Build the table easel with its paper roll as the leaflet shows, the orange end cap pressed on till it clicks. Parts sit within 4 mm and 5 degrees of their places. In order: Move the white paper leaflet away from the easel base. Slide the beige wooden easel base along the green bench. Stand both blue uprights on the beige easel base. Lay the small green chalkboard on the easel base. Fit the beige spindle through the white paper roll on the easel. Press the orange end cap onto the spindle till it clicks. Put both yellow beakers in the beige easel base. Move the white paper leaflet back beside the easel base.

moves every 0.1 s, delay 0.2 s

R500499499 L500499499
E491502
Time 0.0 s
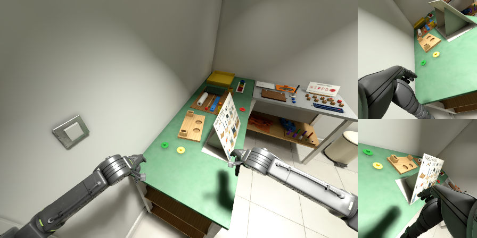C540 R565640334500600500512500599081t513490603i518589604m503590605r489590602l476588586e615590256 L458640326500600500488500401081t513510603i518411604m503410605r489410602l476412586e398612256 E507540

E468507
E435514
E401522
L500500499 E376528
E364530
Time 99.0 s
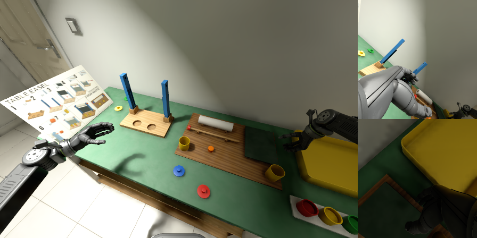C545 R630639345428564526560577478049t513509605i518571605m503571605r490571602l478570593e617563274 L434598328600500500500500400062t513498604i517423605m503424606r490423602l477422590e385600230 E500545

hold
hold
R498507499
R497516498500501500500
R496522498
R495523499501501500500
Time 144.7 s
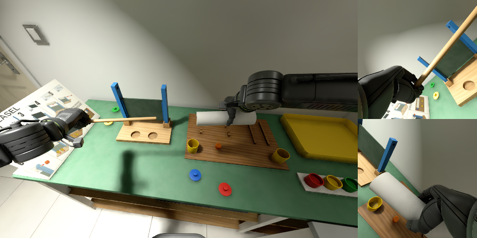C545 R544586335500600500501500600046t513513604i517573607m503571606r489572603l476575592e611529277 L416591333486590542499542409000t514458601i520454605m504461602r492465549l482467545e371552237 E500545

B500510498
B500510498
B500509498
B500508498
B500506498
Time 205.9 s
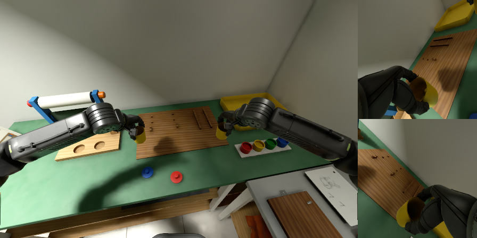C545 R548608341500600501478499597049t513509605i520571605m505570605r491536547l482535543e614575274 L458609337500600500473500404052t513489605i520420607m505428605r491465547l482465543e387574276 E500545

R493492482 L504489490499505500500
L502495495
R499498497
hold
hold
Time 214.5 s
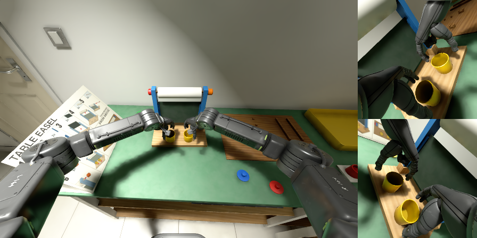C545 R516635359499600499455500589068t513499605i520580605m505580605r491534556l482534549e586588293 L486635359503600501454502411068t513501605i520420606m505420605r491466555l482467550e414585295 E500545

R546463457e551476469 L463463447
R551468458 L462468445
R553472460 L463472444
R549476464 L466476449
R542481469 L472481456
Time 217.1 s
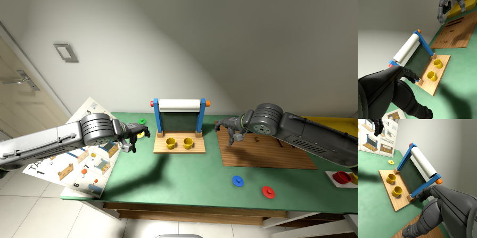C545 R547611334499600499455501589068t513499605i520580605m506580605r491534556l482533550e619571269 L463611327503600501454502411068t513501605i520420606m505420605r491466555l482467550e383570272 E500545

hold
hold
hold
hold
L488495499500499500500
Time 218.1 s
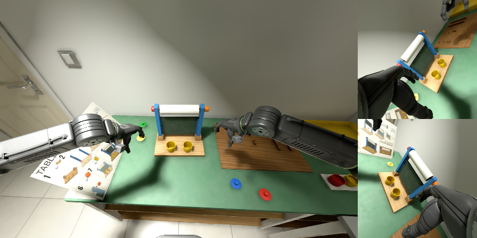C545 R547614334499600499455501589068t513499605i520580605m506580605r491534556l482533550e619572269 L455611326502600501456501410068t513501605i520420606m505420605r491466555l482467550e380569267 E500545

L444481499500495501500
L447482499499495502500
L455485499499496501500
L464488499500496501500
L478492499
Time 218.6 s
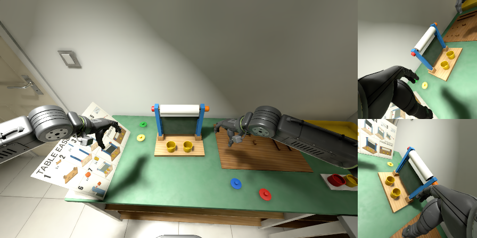C545 R547614334499600499455501589068t513499605i520580605m506580605r491534556l482533550e619572269 L434604327501600500463501407068t513501605i520420606m505420605r491466555l482467550e373560251 E500545

hold
hold
hold
hold
hold
B501506505
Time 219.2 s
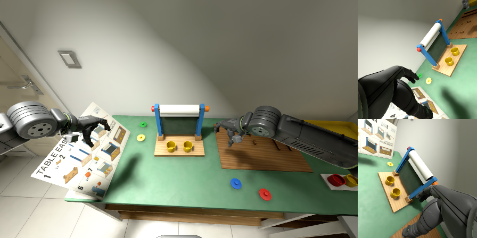C545 R547614334499600499455501589068t513499605i520580605m506580605r491534556l482533550e619572269 L426602327500600500465500406068t513501605i520420606m505420605r491466555l482467550e372557245 E500545

B503516514
B506528524
B508539533
B509549541
B510556547
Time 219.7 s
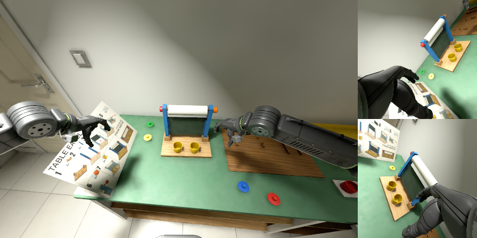C545 R546614334499600499455500589068t513499605i520580605m506580605r491534556l482533550e619572268 L425601327500600501465500406068t513501605i520420606m505420605r491466555l482467550e372557247 E500545

L498499498500500500500 B510560551
B511562552
B511561552
R500499498 B510559550
B509554547
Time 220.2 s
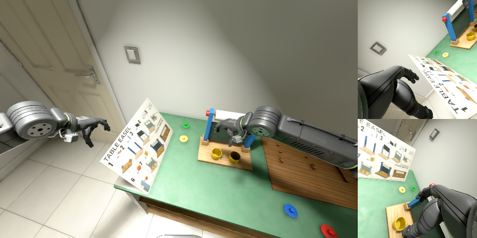C545 R547614334499600499455501589068t513499605i520580605m506580605r491534556l482533550e623572265 L426602327500600500465500406068t513501605i520420606m505420605r491466555l482467550e376557247 E500545

B508548541
B507538533
B505528523
B503516514
hold
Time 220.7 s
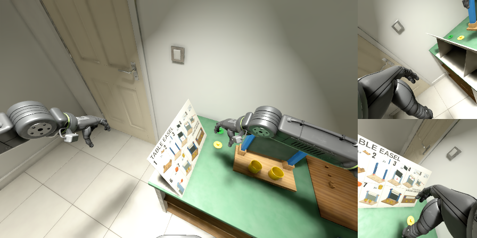C545 R548613334500600499455501589068t513499605i520580605m506580605r491534556l482533550e623572267 L427602327501600500465500406068t513501605i520420606m505420605r491466555l482467550e375557246 E500545

hold
hold
hold
L497501499
hold
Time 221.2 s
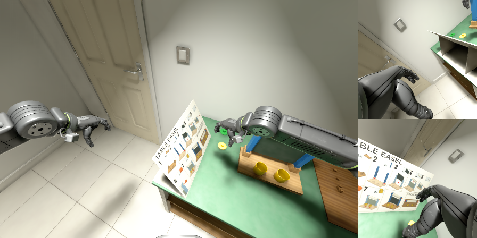C545 R547614334499600499455501589068t513499605i520580605m506580605r491534556l482533550e618572269 L426601327500600500465500406068t513501605i520420606m505420605r491466555l482467550e371557246 E500545

hold
hold
hold
hold
Rt500498500i500502500m500501500r500500502
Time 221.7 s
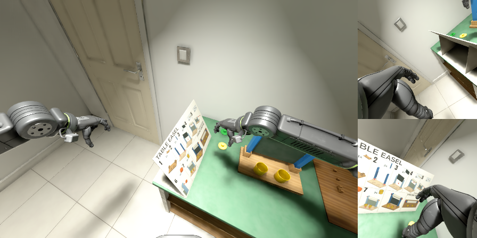C545 R547614334499600499455501589068t513499605i520580605m506580605r491534556l482533550e619572269 L426602327500600500465500406068t513501605i520420606m505420605r491466555l482467550e372557245 E500545

Rt500495500i499506500m499504500r500499515l501498508
Rt500492499i498508499m498507500r498516539l500504528
Rt500492499i498505500m498508500r496541545l497529540
Ri499504499m499506500r498552531l493554528
Rr500544510l494547511
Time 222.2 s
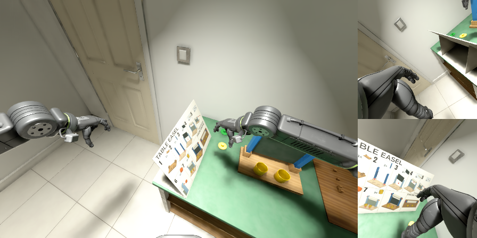C545 R547614334499600499455501589080t512493604i519586605m504585605r491537583l483531568e619572269 L426602327500600500465500406068t513501605i520420606m505420605r491466555l482467550e372557245 E500545

Rr501521500l497530495
Rr501510498l500511495
R495498501499498499500t500509501i500497500m500496500r500497499l501488503
R484496507498495497500t500514501i500492500m500490500r500491499
R470493515496490495500t500515501i500491500m500488500r500489500l500495503
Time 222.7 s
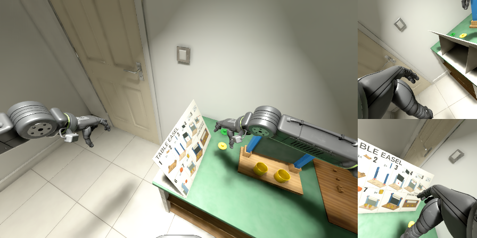C545 R547614334499600499455501589081t513490603i518586605m504589605r490588603l476586587e619572269 L426602327500600500465500406068t513501605i520420606m505420605r491466555l482467550e372557245 E500545

R456491523494485493500t500512500m500488500r500489500l500499501
R445488528492482492500t500511500i500493499m500488500r500488500l500495500e449492561
R439487530491480491500t500506500i500490500m500488500r500489500l501494501e441476564
R436485531491479490500t500505500i500491500m500495500r500495500e435462561
R437485531492479490500i500496500m500496500r500497500l500499499e428456555
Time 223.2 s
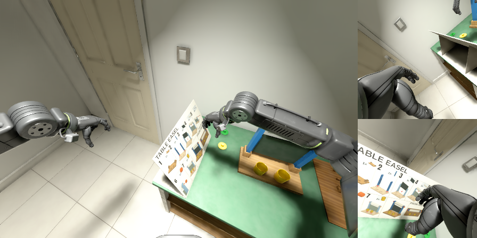C545 R533611342508599491441512580051t513509604i518573606m504572605r490571602l477570593e608573283 L426602327500600500465500406068t513501605i520420606m505420605r491466555l482467550e372557245 E500545

R437485532492479490500t500503500e421452547
R438485532492479490500t501512498i500495499m500495499e413459539
R440489531492480490500t500501500i500499500m500499500e407466528 Le500499502
R446498527493481491500t500498500i500499500e409479517
R459509520494484493500e421492509
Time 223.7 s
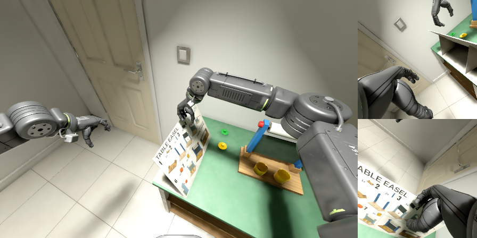C545 R508606354526595483424531557035t513518604i518565605m504565605r490567602l477568592e580557305 L426602327500600500465500406068t513501605i520420606m505420605r491466555l482467550e372557245 E500545

R479518510497489496500e454505503
R496521502
R504517498
hold
hold
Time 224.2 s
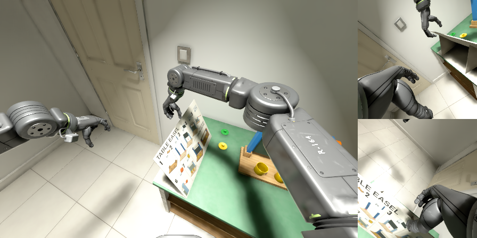C545 R497610361536591482418541541040t513513604i518565605m504566605r490567602l477568592e555553309 L427602327500600500465500406068t513501605i520420606m505420605r491466555l482467550e373557245 E500545

hold
hold
R504507496
R508514494499500499500
R511521493
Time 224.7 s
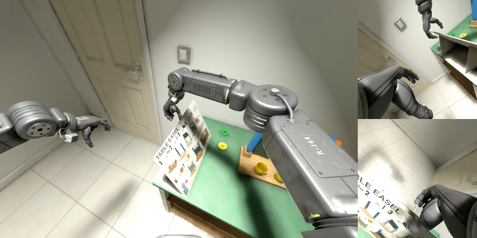C545 R497612360536591482418541541040t513513604i518565605m504566605r490567602l477568592e555554309 L426602327500600500465500406068t513501605i520420606m505420605r491466555l482467550e372557245 E500545

R512524493
R511525493
R511523493
R508516495
hold
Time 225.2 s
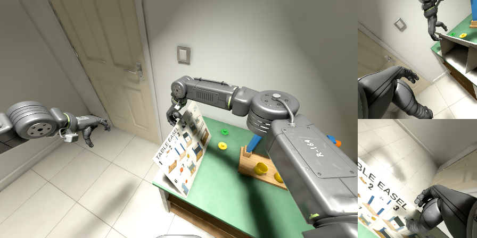C545 R500620358537591481419542540040t513513604i518565605m504566605r490567602l477568592e558558309 L426602327500600500465500406068t513501605i520420606m505420605r491466555l482467550e372557245 E500545

R503503498
hold
hold
hold
hold
hold
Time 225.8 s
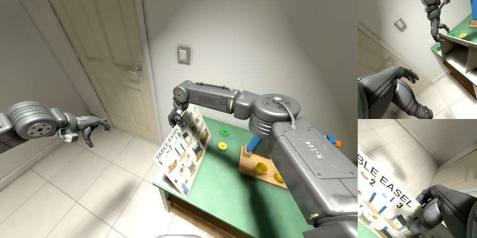C545 R502624358537591481419542540040t513513604i518565605m504566605r490567602l477568592e560560309 L426602327500600500465500406068t513501605i520420606m505420605r491466555l482467550e372557245 E500545

R502499499
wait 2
Rt500505500i500495500m500495500r500495500l500494500
hold
Ri500495500m500495500r500495500l500494500
Rt500504500i500495500m500495500r500495500l500495500
Rt500503500i500495500m500495500r500494500l500495500
Rt500504500i500495500m500495500r500495500l500495500
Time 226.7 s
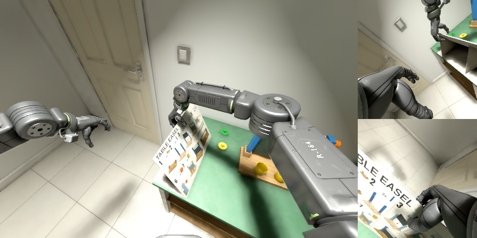C545 R502624358537591481419542540030t513518604i518560605m504561605r490561602l477562592e560560309 L426602327500600500465500406068t513501605i520420606m505420605r491466555l482467550e372557245 E500545

Rt500504500i500494500m500494500r500494500l500495500
Rt500504500i500494500m500495500r500494500l500495500
Rt500504500i500494500m500494500r500494500l500495500
Rt500504500i500494500m500494500r500494500l500495500
Rt500504500i500494500m500494500r500494500l500495500
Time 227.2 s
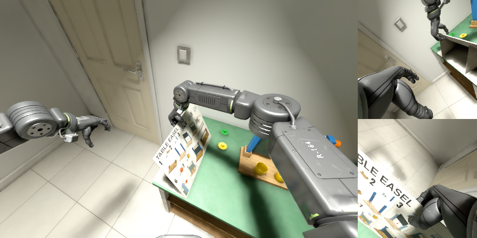C545 R502624358537591481419542540017t513523604i518552606m504553606r490553602l477554592e560560309 L426602327500600500465500406068t513501605i520420606m505420605r491466555l482467550e372557245 E500545

Rt500504500i500494500m500494500r500494500l500495500
Rt500505500i500494500m500494500r500494500l500495500
Rt500505500l500495500
Rt500505500
Rt500502500i500497499r500498499l500497500
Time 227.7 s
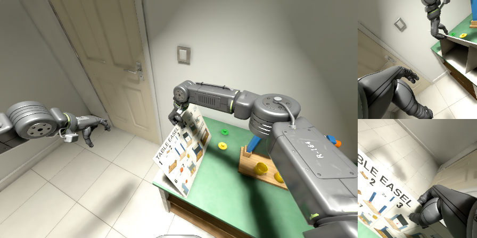C545 R502624358537591481419542540003t513529605i518544606m504544606r490544603l476547592e560560309 L426602327500600500465500406068t513501605i520420606m505420605r491466555l482467550e372557245 E500545

Rt500508497i500494498m500497498r500495499l501495500
Rt501516493i499490496m500495497
Rt502522491i498488495m500494497r501497499
Ri498489495r501496498
Rt502522491
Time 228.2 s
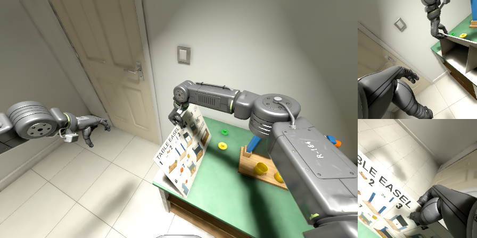C545 R502624358537591481419542540000t513530604i518541605m504542605r489541603l476542592e560560309 L426602327500600500465500406068t513501605i520420606m505420605r491466555l482467550e372557245 E500545

R501499498r500497499
hold
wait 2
R510495495502500504500
R518491491504500508500e536493495
R525487488506500512500i495489495m500497499r501497499
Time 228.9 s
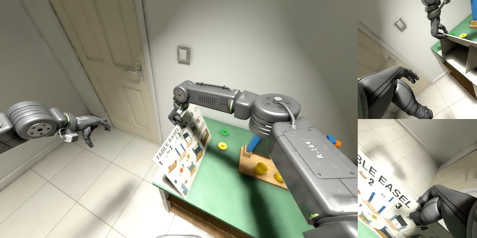C545 R502624358538591481419542540000t514529605i521539604m503540605r489540603l477541592e560560309 L426602327500600500465500406068t513501605i520420606m505420605r491466555l482467550e372557245 E500545

R529486485506500513500
R531486484506500514500
R531487484506500514500t503523491i499490496r501496498l501498499
R532486484506500514500
R531483484506500513500
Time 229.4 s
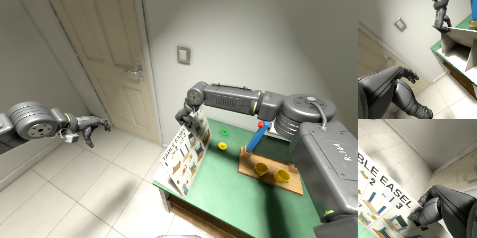C545 R510620354525596488414528543000t512530605i516540605m503541605r489540603l476541592e578558305 L426602327500600500465500406068t513501605i520420606m505420605r491466555l482467550e372557245 E500545

R524472487505501509500
R515460492503501506500
R506455496e510481494 Le500502502
R502458498e503480498
R500471498t502522490r500499500
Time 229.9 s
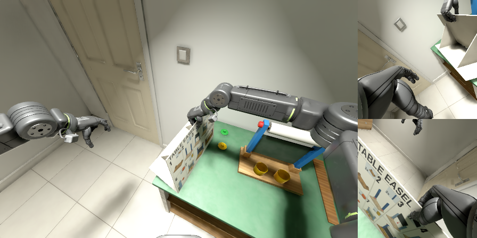C545 R519612349510599495411511545000t513531605i516541605m503541605r490539602l477539591e595557297 L426602327500600500465500406068t513501605i520420606m505420605r491466555l482467550e371557245 E500545

hold
hold
R501497499
hold
hold
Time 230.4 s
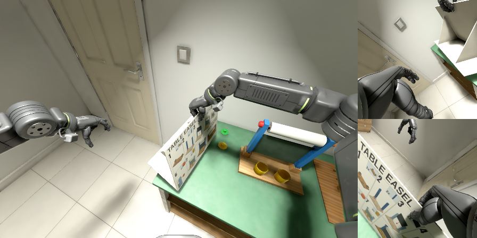C545 R520601348509599495411510545000t513531604i516542605m503541605r489539603l477539591e596552296 L426602327500600500465500406068t513501605i520420606m505420605r491466555l482467550e372557245 E500545

Ri501492497r501498499
hold
hold
Rt501521491m501496498
hold
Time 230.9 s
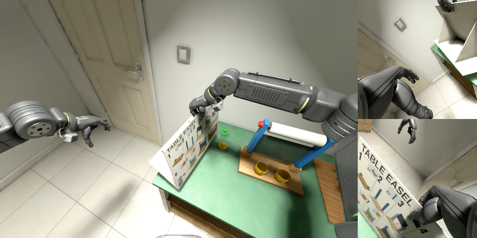C545 R520601349509599495411510545000t514531604i517542605m503541606r490539603l477539591e596552296 L426602327500600500465500406068t513501605i520420606m505420605r491466555l482467550e372557245 E500545

Rt500521490i499494498
hold
hold
hold
R497499488500504500500
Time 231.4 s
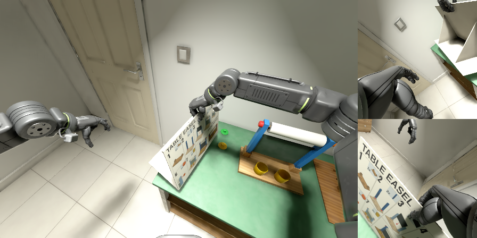C545 R520601349509599495411510545000t513532604i517543606m504541606r490539603l477539591e596552296 L426602327500600500465500406068t513501605i520420606m505420605r491466555l482467550e372557245 E500545

R493498477500509500500t501519491i500494498
R489498464499514500500
R485498456499519501500
R484498450498521501500t500519491
R482498448498522501500
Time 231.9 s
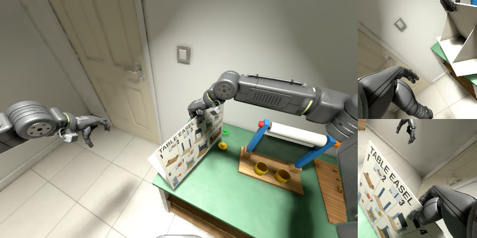C545 R518601343509599494415510551000t514533604i517545606m504541606r490538602l477539591e598550295 L426602327500600500465500406068t513501605i520420606m505420605r491466555l482467550e372557245 E500545

R483498449498522501500t499519491i500494498
R484499452498521501500e492493505
R486499459499518501500e488494507
R489498467499515500500e490493507
R493498478
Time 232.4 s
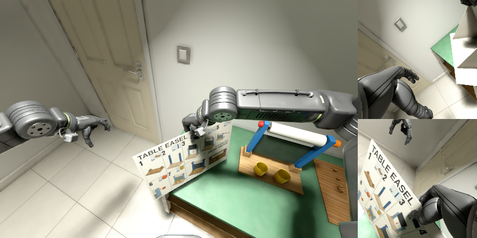C545 R511601324506599490433511574000t514533604i517545606m504542606r490538602l477539591e598548295 L426602327500600500465500406068t513501605i520420606m505420605r491466555l482467550e372557245 E500545

R497498488499505500500
hold
R501499498
hold
hold
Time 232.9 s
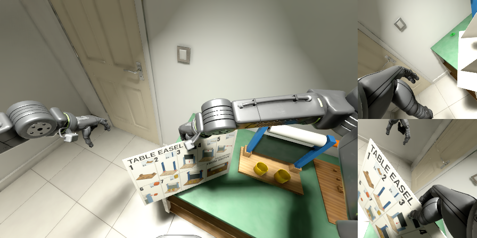C545 R508600316504599488444512582000t514533604i517545606m504542606r490539602l477539591e595546296 L426602327500600500465500406068t513501605i520420606m505420605r491466555l482467550e372557245 E500545

hold
hold
B500500495
B500501485
B499502473
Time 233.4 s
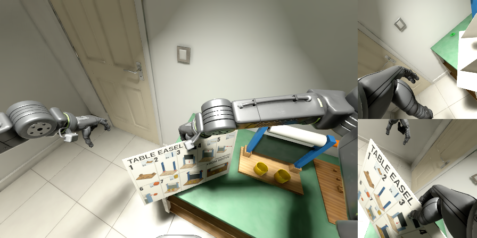C545 R508601316504599488444512582000t514533604i517545606m504542606r490539602l477539591e595546296 L426601327500600500465500406068t513501605i520420606m505420605r491466555l482467550e372557245 E500545

B499502463
B499502454
B499503445
B499504437
B499504431
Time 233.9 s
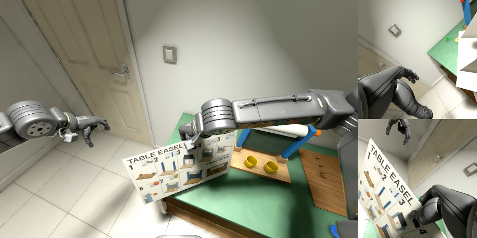C545 R508601316504599488444512582000t514533604i517545606m504542606r490539602l477539591e596546297 L426602327500600500465500406068t513501605i520420606m505420605r491466555l482467550e372557245 E500545

B499504426
B499504422
B499504419
B499504419
B499505420
